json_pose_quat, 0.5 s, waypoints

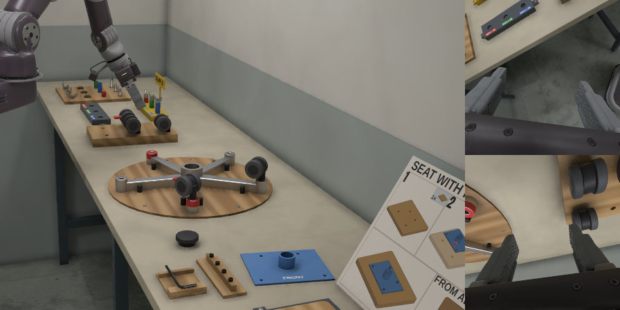R 504 -282 1015, 26 -36 -89, 80 60 -1, 70. L 437 247 1070, 46 -50 -73, -88 -22 -41, 94. Base. Camera -1292 -1335 1549, 88 36 -32, 39 -92 4
{"right": {"position": [0.504, -0.282, 1.015], "rotation": [0.204, 0.434, 0.871, -0.107], "gripper": 0.070}, "left": {"position": [0.437, 0.247, 1.070], "rotation": [0.032, 0.691, -0.623, 0.364], "gripper": 0.094}, "base": [0.000, 0.000, 0.000]}

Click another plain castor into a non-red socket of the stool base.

{"right": {"position": [0.544, -0.211, 0.983], "rotation": [0.203, 0.399, 0.889, -0.092]}, "left": {"rotation": [0.032, 0.691, -0.623, 0.365]}}
